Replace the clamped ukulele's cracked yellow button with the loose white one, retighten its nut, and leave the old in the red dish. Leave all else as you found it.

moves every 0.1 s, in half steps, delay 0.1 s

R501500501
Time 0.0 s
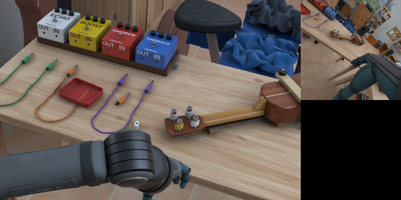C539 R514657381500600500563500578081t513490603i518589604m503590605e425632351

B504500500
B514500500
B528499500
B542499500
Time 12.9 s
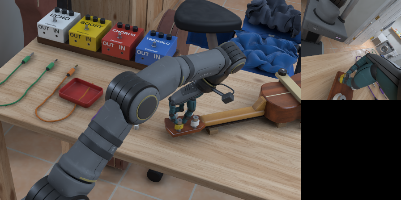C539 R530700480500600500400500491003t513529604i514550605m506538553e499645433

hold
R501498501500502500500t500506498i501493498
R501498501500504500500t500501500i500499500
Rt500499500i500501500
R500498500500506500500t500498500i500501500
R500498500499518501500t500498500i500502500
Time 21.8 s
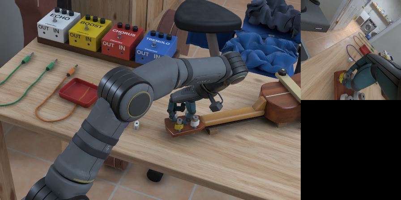C539 R530700481501600500410501543009t513524604i513555605m506537554e494637426

R501498499501646501500m500500504
R501500499501648501500m500500502
R500500497500646500500m500500502
R500500497500632500500m500500502
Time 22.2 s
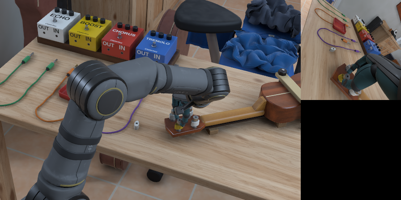C539 R530700481500600499469501595010t513524604i513556606m505536559e481626414

R501498499501618499500
R503498500501606499500m500500502
R501498501501596499500
R502496504503590500500
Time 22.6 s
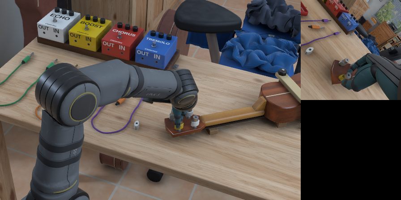C539 R530700480500600498537502593010t513524604i513556606m505536561e471623405

R502496504504586498500
R502498504501590499500
R503498503501600499500
R506496502501612496500
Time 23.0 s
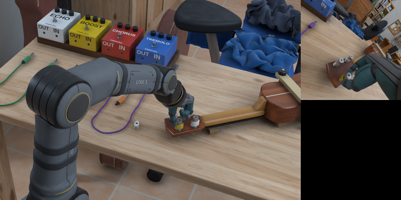C539 R529700480499600499576502565010t513524604i513556606m505536562e469622403

R507496501501626496500
R507496501500638494500
R506498500500646497500
R501498501500648497500
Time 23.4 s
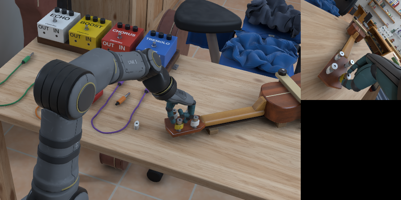C539 R530700480498600499600502505010t513524604i513556606m505536562e471624412

R500500500500648497500
R499500499499648499500
R499500499499648499500
R499500499497640500500
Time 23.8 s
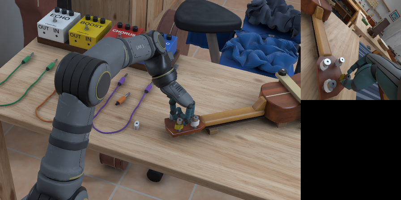C539 R530699481500600501572501431010t513524604i513556606m505536562e477631428

R500500500497602500500
hold
hold
hold
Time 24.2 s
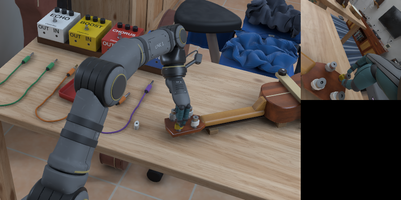C539 R530700481500600500518500402010t513524604i513556606m505536562e483641440

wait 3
R501498499
R503498497
hold
hold
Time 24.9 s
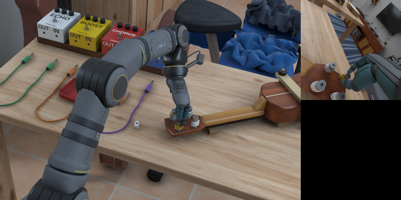C539 R530699481500600500515500401010t513524604i513556606m505536562e483641440

hold
hold
Rt500504500i500495500
hold
R500500500500498500500t500504500i500494500
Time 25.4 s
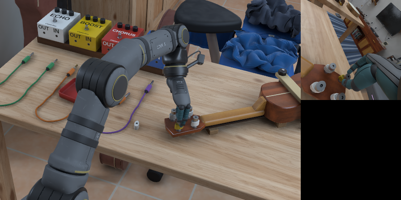C539 R530699480500600500515500401007t513525604i513553606m505536562e483641440

Rt500504500i501494500
R500500500500496500500t500501500i500497499
R501500499500494500500t500505498i501493497m500500499
R501500499500486500500t501509497i502489496m500500497
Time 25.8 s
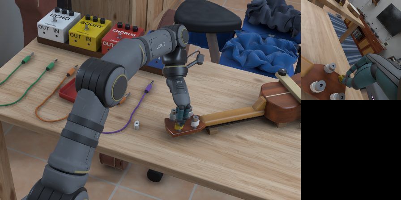C539 R530699480500600500517500401004t513527605i513551606m505536562e483641440

R500498500500470500500t501510497i502489496
R500498500501434501500t500508498i501491497m500500497
R500498500501398501500t500504499i501495499m500500497
R500498500500370500500t500505498i501494498
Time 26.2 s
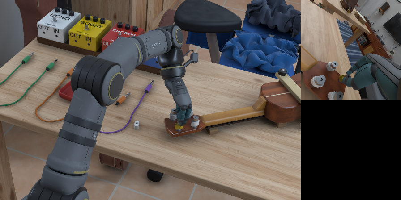C539 R530700480500600500537500407003t514528604i513550605m505537559e481639438

R500498500500356500500t499507498i501493498m500500497
R499498499500350500500t499508497i501492497
R499498499500350500500t499510497i501492497m500500497
R499498499501350499500i501491497
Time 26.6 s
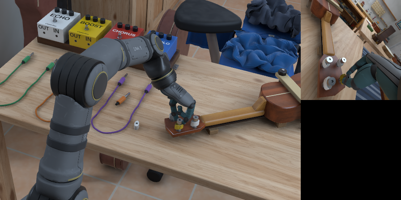C539 R530699481499600500591501459003t514527604i513549605m505537556e474628424

R498498496501352499500m500500498
R498498496501366499500m500501498
R501498496501384499500
R501500496501398499500
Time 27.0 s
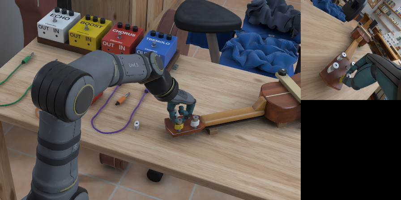C539 R530700481499600499593501536002t514529604i513550605m506537553e470623408

R504498496501406499500
R504498496501412499500
R505498497501414499500
R505500497501410499500
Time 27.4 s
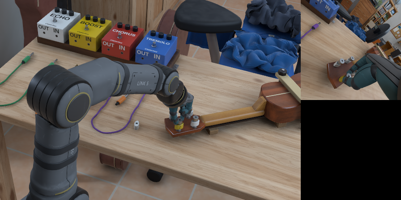C539 R529700481499600499563502577002t514529604i513551606m506538553e469622403

R505498497503396500500
R506498500503382500500
R506498500504368501500t498506498i502488496
R507498501504360501500
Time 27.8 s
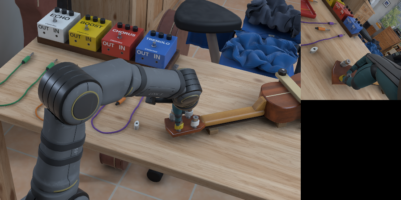C539 R529700480500600497512502599002t514530604i513551606m506538553e473623407

R507498501504354501500
R506498500504352501500
R506498500503350503500t498509497
R506500500502350504500
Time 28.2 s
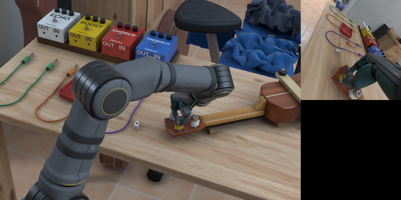C539 R530699480501600499437501578003t515528604i513549605m506538553e485629417

R506500500500350503500e568584580
R506500500500358503500
R504500501500396503500
hold
